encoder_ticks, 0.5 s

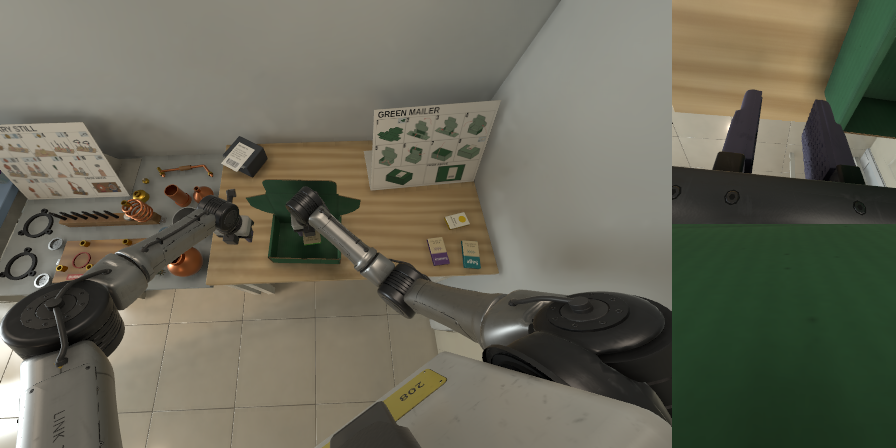R joints 17 -3 -18 84 2 -101 41, 487 -104 899, -1 0 -100, -39 -92 0, 54. L joints 75 13 -118 65 89 -55 22, 571 91 918, 0 0 -100, -55 -83 0, 34. Torso joints 611. Base. Head -31 69. Camera 208 -29 1655, 31 -19 -93, -52 -85 0
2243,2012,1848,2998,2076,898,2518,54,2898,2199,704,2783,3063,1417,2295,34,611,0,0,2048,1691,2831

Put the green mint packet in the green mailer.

2335,1928,1865,2656,2022,1132,2639,49,2898,2199,705,2782,3064,1417,2293,34,611,0,0,2048,1691,2831
